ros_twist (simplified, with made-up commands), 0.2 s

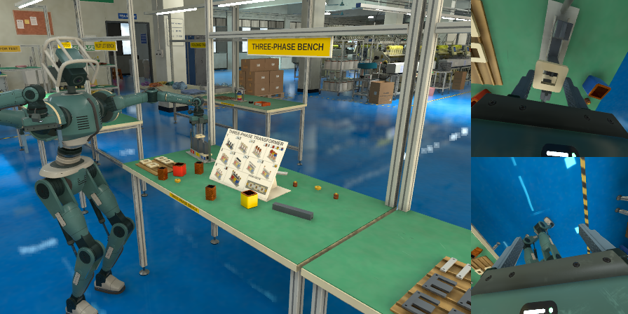R 247 -419 1124, 0 1 -100, -57 -82 -1, 110. L 459 576 957, 0 0 -100, 63 77 -1, 58. Base. Camera 1385 -1452 1506, -30 90 -30, 95 32 0

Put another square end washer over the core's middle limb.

right_twist: {linear: {x: 0.000, y: 0.000, z: 0.000}, angular: {x: 0.00, y: 0.00, z: 0.00}}
right_gripper: {position: 0.110}
left_twist: {linear: {x: 0.006, y: 0.031, z: -0.008}, angular: {x: 0.00, y: 0.00, z: 0.00}}
left_gripper: {position: 0.052}
cmd_vel: {linear: {x: 0.000, y: 0.000}, angular: {z: 0.00}}
